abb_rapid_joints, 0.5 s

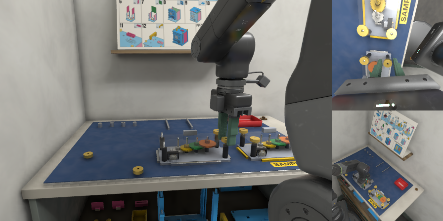R joints -34 11 111 0 58 -88, 357 119 872, 0 0 -100, -85 -52 0, 31. Torso joints 319. Base. Camera -165 143 1074, 94 25 -25, 26 -97 0
MoveAbsJ [-33.6,11.5,110.9,0.0,57.8,-87.7], vmax, fine, tool0;
g_MoveTo 30.8;
Set_torso [318.9];
Set_base [0.0,0.0,0.0];

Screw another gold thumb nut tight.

MoveAbsJ [-33.5,11.4,110.8,0.4,58.0,-128.2], vmax, fine, tool0;
g_MoveTo 14.8;
